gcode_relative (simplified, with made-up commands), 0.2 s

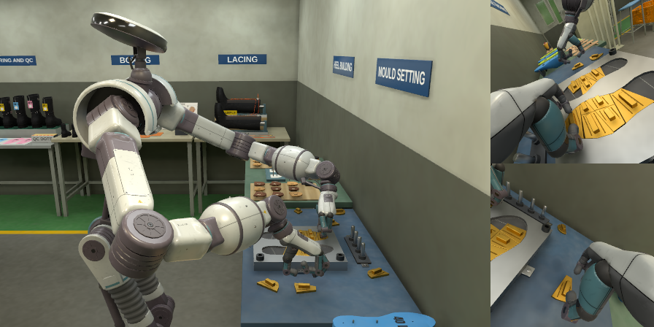R 604 -270 866, -1 0 -100, 100 -9 -1, 26, tips 24 26 133, 25 90 135, 8 54 93. L 712 47 861, -6 -8 -99, 1 100 -9, 16, tips 26 -32 133, 26 -82 136, 8 -56 79. Base. Camera 439 -1426 1547, -2 97 -26, 100 1 -1

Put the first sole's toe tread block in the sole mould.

T2 G91 G1 X2.8 Y-0.3 Z-0.1 A0.0 B0.0 C0.0 S1.3
